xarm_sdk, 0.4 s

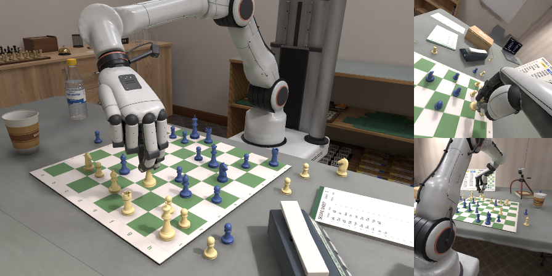R 696 83 104, -1 0 -100, 25 97 0, 0, tips 21 55 176, 34 76 178, 8 74 177, -15 61 80, -31 59 72. Base. Camera 1100 576 415, -71 -59 -38, -64 77 2
arm.set_servo_cartesian([695.7, 83.0, 103.9, -179.9, -0.5, 165.5])
arm.set_gripper_position(0)
arm.move_thumb(20.9, 55.2, 176.3)
arm.move_index(34.0, 76.4, 177.9)
arm.move_middle(8.5, 73.7, 177.4)
arm.move_ring(-14.7, 61.0, 79.8)
arm.move_little(-31.4, 59.3, 72.4)
base.move(0.0, 0.0, 0.0)

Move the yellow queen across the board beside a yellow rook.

arm.set_servo_cartesian([697.7, 83.6, 75.9, -180.0, -0.2, 165.5])
arm.move_thumb(22.6, 60.2, 175.4)
arm.move_index(32.9, 72.1, 177.0)
arm.move_middle(8.3, 71.9, 177.2)
arm.move_ring(-14.5, 59.6, 82.7)
arm.move_little(-30.1, 57.7, 75.2)
base.move(0.1, 0.0, 0.0)
